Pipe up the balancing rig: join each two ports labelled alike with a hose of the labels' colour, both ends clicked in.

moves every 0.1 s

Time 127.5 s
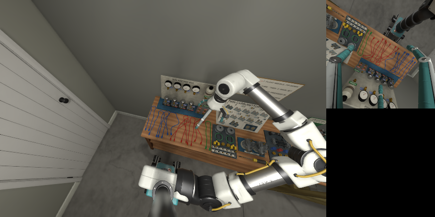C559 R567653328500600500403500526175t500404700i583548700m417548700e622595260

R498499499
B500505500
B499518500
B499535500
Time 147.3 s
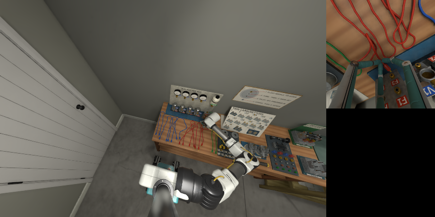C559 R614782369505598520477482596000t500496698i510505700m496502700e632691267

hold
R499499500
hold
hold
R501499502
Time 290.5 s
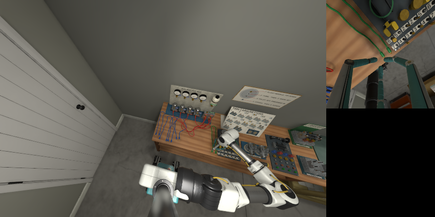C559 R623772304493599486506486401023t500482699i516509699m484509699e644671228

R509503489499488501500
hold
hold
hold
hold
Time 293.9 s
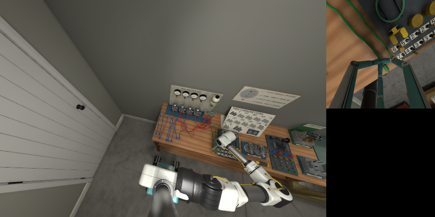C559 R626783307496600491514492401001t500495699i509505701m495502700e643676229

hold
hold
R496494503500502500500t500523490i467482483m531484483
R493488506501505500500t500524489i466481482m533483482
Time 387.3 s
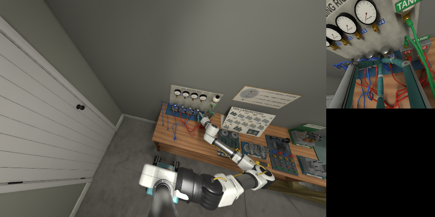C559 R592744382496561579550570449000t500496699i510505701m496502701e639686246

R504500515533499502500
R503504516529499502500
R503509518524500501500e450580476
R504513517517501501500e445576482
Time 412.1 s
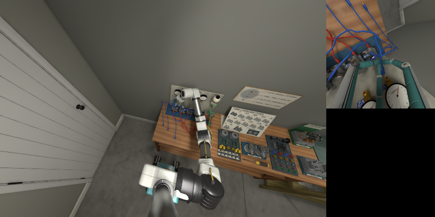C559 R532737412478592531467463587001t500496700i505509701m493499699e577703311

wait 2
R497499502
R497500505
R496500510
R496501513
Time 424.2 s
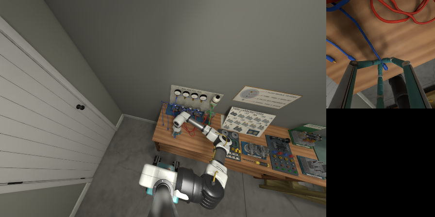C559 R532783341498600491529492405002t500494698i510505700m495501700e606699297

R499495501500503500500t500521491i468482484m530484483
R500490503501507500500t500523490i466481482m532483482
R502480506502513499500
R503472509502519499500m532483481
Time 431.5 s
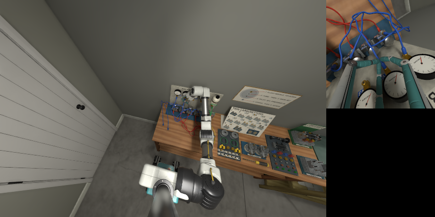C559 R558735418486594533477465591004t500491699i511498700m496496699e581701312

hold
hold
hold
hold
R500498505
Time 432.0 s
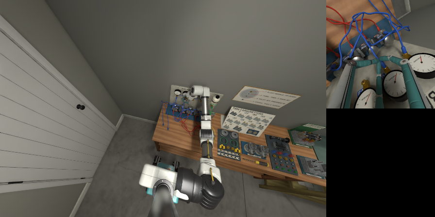C559 R558735419486594532477465591007t500489699i512496700m497495698e581700314

R499498500
R498499496
R497499493t500530488i461488480m532488482
R497499494t500521492i470493486m522493488
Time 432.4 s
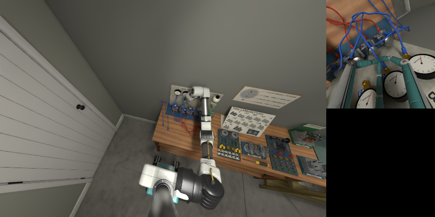C559 R558735417487593534478464591004t500491698i512497700m496497698e581702311

R498499495t500504498i489503495m504503497
R498499497t500491501i502509499m491510501
Rt500488502i504510500m489511501
R498496497t500487503i504509501m488510502
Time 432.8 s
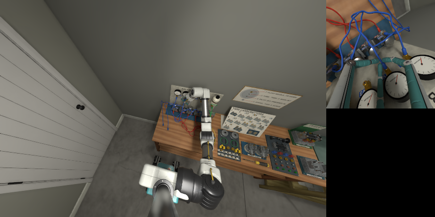C559 R557735415487593534478463590009t500489698i512505699m491503698e582704309

R498492494t500496501i503503501m492508501
R498485487t500501500i501500500m497503500
R496478479i500499500m501498500
R493472471500497499500m503497500
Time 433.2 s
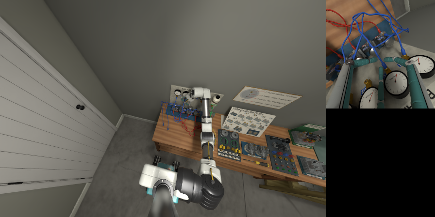C559 R557732412487593535478463590025t500482700i516509700m482511700e583704308

R490469465500494498500
R488472462500489495500
R485476462499483493500
R482484466499475490500e517492497
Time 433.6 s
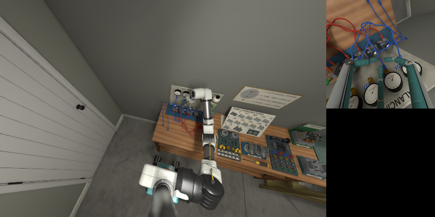C559 R554723401487593534468464588023t500482700i516509700m485509700e587705306

R481491472499469489500e524483499
R481498477499464487500e526479500
R482502480499461487500e526475502
R482503482499460487500e522475503
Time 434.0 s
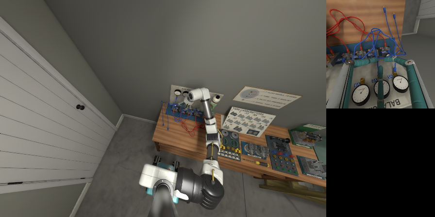C559 R549721393489595530439470573023t500482700i516509700m485509700e594700306

R481503483499459488500e520473504
R481503482499459488500e518472504
R481503483499458489500e517469505
R481504482498458489500e516468505
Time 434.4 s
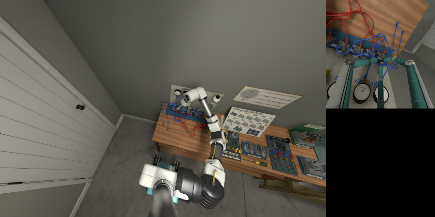C559 R543723387491597523407483534023t500482700i516509700m485509700e600691307

R482504483498458490500e512469506
R482504482498458490500
R482504483498458491500
R481503483498458492500
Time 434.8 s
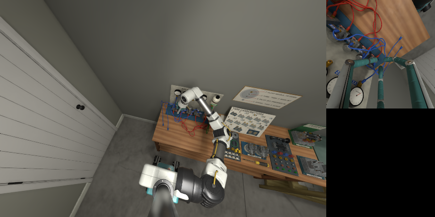C559 R538725381492598517401494489023t500482700i516509700m485509700e602683309

R481503483497458492500
R481503483497458493500e497487507
R481504482497457493500e498482508
R481503483497457494500
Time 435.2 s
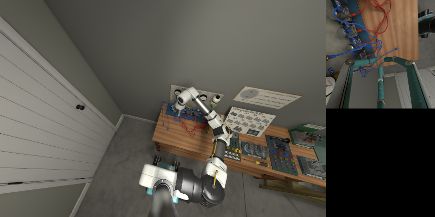C559 R532726376494599511416501445023t500482700i516509700m485509700e601679311

R481504483497457495500
R481504483497457495500
R481504483497457496500
R481503483497457496500
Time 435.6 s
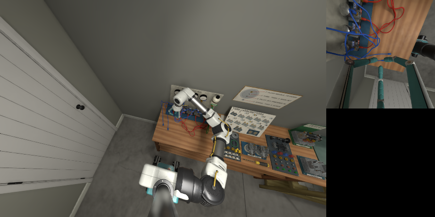C559 R528727371495600506445503416023t500482700i516509700m485509700e598676314

R481504483496458497500e492491507
R482509483496459498500e493488507
R483516484496462498500e494493505
R485526485496465499500e495502502
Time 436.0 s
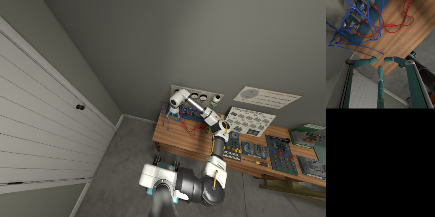C559 R522730365498600500494500400023t500482700i516509700m485509700e596673316

R486537487497469499500
R488550489497473500500
R489560490498477500500
R491567492498481500500
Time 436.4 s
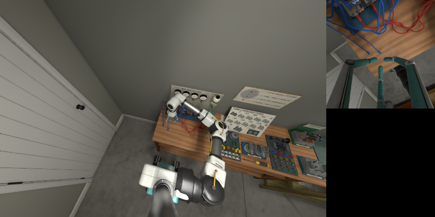C559 R518742361499600496522496403023t500482700i516509700m485509700e593678316

R492568492498483501500
R493562493498485501500
R494553494499487501500
R495539495500491500500
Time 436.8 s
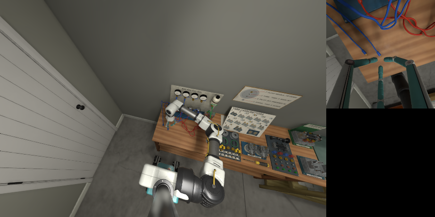C559 R516765359499600493542494410023t500482700i516509700m485509700e590687314

R496527496500494500500
R497514498
R498507499
hold
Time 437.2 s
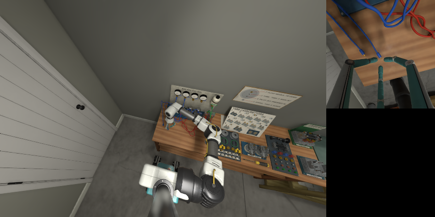C559 R515772358499600493547494412023t500482700i516509700m485509700e589690314

hold
hold
R498503501
R497507504500499500500
R496515510499498500500
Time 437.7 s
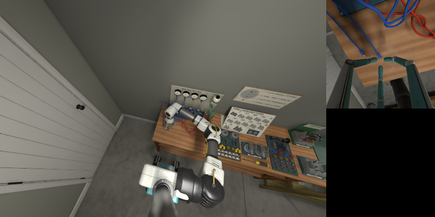C559 R515773359499600493547494412023t500482700i516509700m485509700e588690314

R494522514499497499500
R493528517499497499500
R493530517
R494528514499498500500
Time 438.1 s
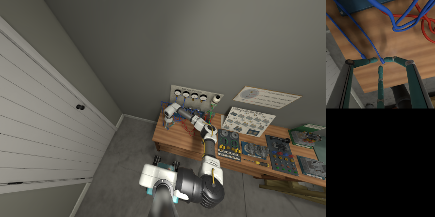C559 R514780363500600491549492413023t500482700i516509700m485509700e582693315

R495525510
R497520504
R498515500
R499510497
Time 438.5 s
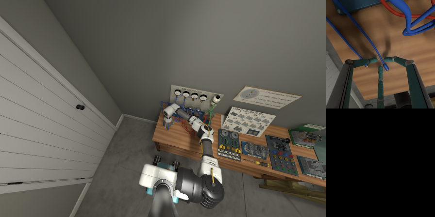C559 R513788366500600490551491414023t500482700i516509700m485509700e578696315

R500506496t500504500i497498500m503498500
R500503496t500506500i495497500m504497500
R499502498t500506500m504497500
Rt500506500i495497500m505497500
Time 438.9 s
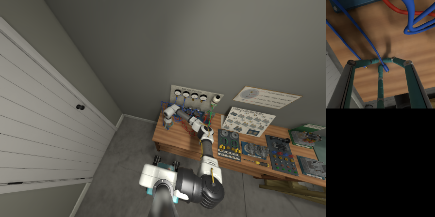C559 R513790365500600491551492414013t500488700i511507700m488506700e578696315

R499501499t500505500i495497500m505498500
Rt500505500i495497500m505498500
Rt500506499i494496499m506497499
Rt500507499i493496499m507496499
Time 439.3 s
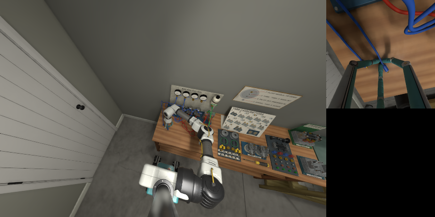C559 R513790365500600491551492414008t500491700i509506701m490506701e578696315

Rt500502499i497498499
Rt500508497i490494496m511494496
R500501498t500515494i481489491m519489491
R500498499t500521492i475486488m525486488
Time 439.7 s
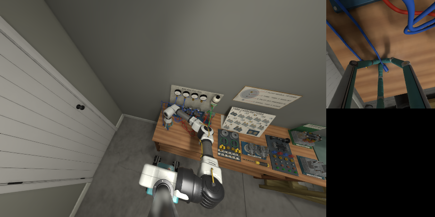C559 R513790365500600491551492414005t500492700i509504700m492504701e578696315

R499493499
R499486499t500518493
R499479499
R499479499
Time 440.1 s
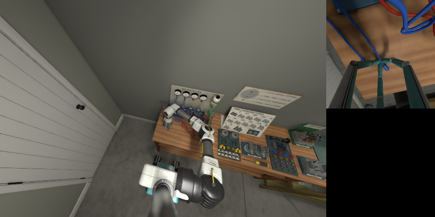C559 R513786365500600491551492414003t500494699i509505700m493502700e579695315

R499482499
hold
hold
hold
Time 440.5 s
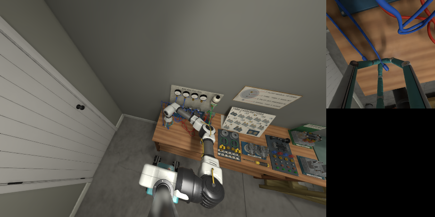C559 R513783365500600491551492414003t500494699i509505700m493502700e580693316

hold
R499494498500503500500t500520491i472484486m526487486
R499488497501507499500t500524489i467481483m531484483
R499477496502513499500t500525489i466480482m532483482
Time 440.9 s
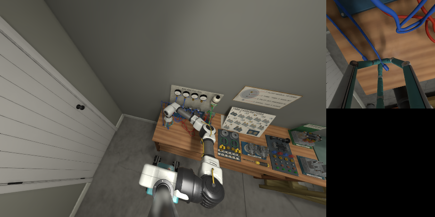C559 R513781365500600491547492412003t500494699i508506700m493502700e581693316

R499467494502519499500
R499454492503527499500
R500444489503533498500
R500436488503538498500
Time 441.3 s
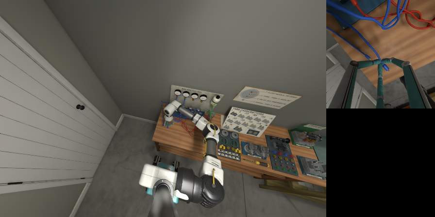C559 R513767363499600495520495402002t500494699i508505700m493502700e586689316

R501434487503541499500
R502435489503543500500e516484499
R504439490503543500500
R507447493503543500500
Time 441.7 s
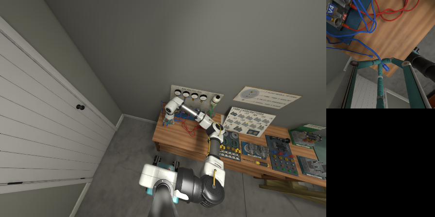C559 R514747360498600499474499403002t500494699i508505700m493502700e591683315

R510455496503543501500
R514466500503543501500
R518474503503543502500
R521481506503543502500
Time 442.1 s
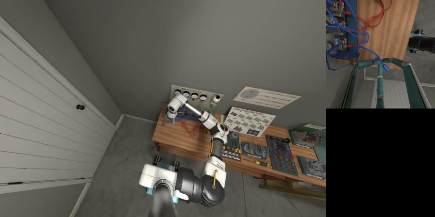C559 R518737360497600504438501422002t500494699i508505700m493502700e596680314

R522484507503543503500
R522486508503543504500
R523486508502543504500
R523486508502543505500
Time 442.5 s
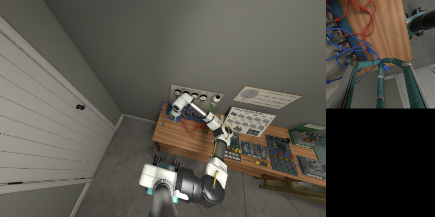C559 R526732363495599509407499464002t500494699i508505700m493502700e602680311

R523487507502543505500
R522487507502543506500
R523487508502543506500
R525487510502542507500
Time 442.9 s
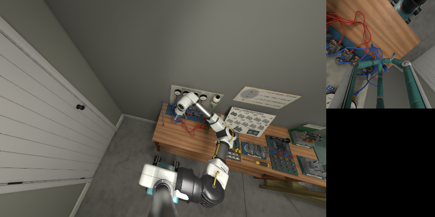C559 R534728366494599514401493510002t500494699i509505700m493502700e606681307

R527488512502542507500
R532491516502542508500
R537494521502542508500
R545498528502542509500
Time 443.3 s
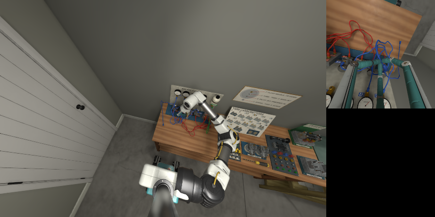C559 R544725372493598519417484553002t500494699i509505700m493502700e611682303

R551500534502541509500e507520484
R555503537502540510500e490543486
R556505539502539510500e472558491
R552509537501536509500e463557496
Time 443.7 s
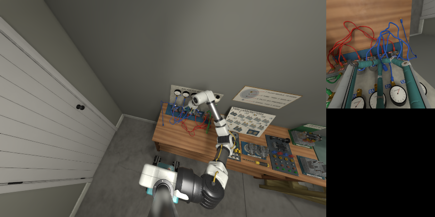C559 R561726385491597524449475582002t500494699i509505700m493502700e610692298

R546513535500532508500e462545501
R536516532500526506500e466531505
R526517529500521505500e471521506
R516516524501515503500e478513506
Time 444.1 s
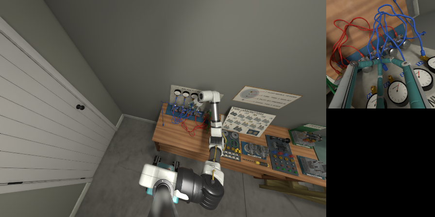C559 R572730394490596526475472593002t500494699i509505700m493501700e598704299

R509514519501510502500e484507505
R504511514501506501500
R501507509
R500504505
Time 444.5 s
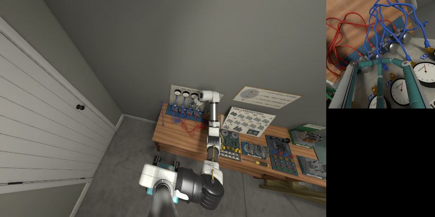C559 R575735400490596527485471595002t500494699i509505700m493501700e594706301

R499501502501501499500
hold
hold
R499498499500500500500
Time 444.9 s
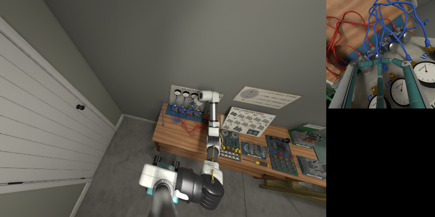C559 R575736401491596528485471594002t500494699i509505700m493501700e594706301

hold
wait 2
R498499499
R498498500
R498497503
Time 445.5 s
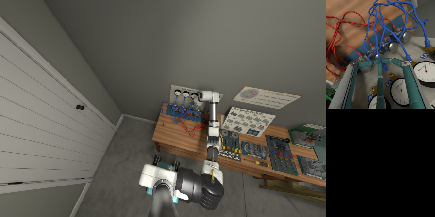C559 R575735401491596528485471595002t500494699i509505700m493501700e594706301

R499495507
R499494510
R499495510
R500497508
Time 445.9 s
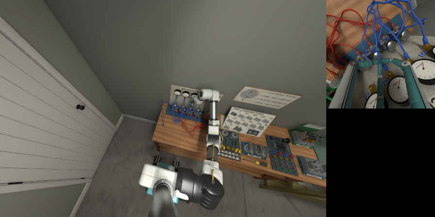C559 R576734404491596528485471595002t500494699i509505700m493501700e593704303

R500499506
R501501504
R500502503
R500502503
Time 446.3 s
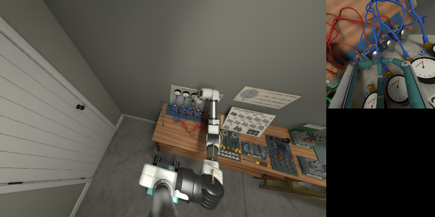C559 R576735405491596528485471595002t500494699i509505700m493501700e593703304

R500502502
R501502502
R501501503
R501500505
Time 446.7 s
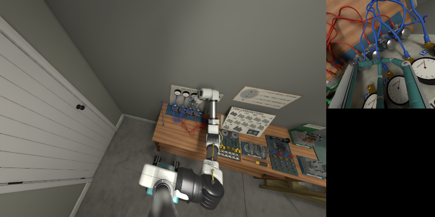C559 R577736406491596528485471595002t500494699i509504700m494501699e593703304

R502498506
R502496506
R502495506
R502494506
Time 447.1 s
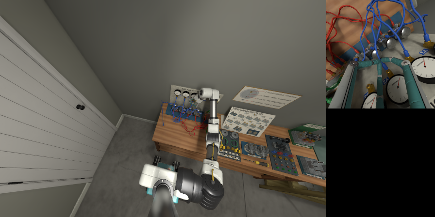C559 R577736407491596527485472595002t500494699i510502700m495499699e593702306

R502495506
hold
hold
hold
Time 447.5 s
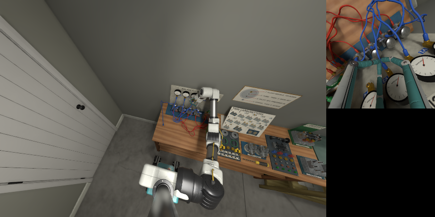C559 R578735408491596527485472595002t500493699i511501700m495498699e593701307

hold
R500498501
R499498498502500499500
R498499493504499498500
R497500488507498497500
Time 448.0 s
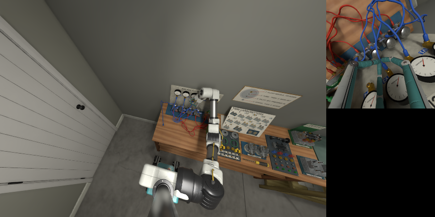C559 R577735407491596528484471594002t500494699i511502700m495499699e593702305

R497499486508497497500t500525489
R496498486507497498500
hold
R497499495502499499500
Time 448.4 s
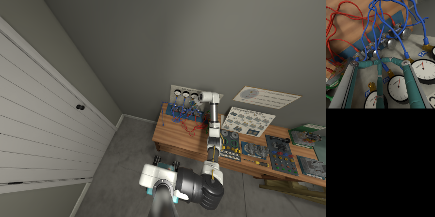C559 R577735404493594535481465592001t500495699i510503700m495500699e595707299

hold
hold
hold
hold
R498500499
